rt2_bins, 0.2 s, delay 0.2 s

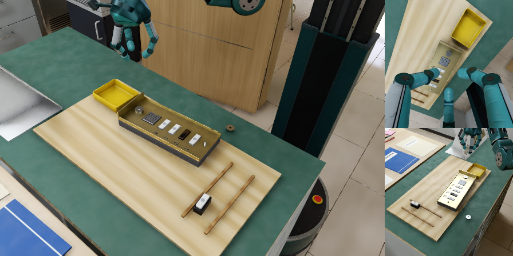R 505 -348 1108, 0 0 -100, -100 -1 0, 40, tips 0 -29 153, 24 14 152, -25 14 153. Base. Camera 1028 234 1591, -58 -42 -70, -62 78 4

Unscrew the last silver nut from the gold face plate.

0 128 128 111 128 128 128 186 128 128 128 128 128 128 128 128 128 128 128 128
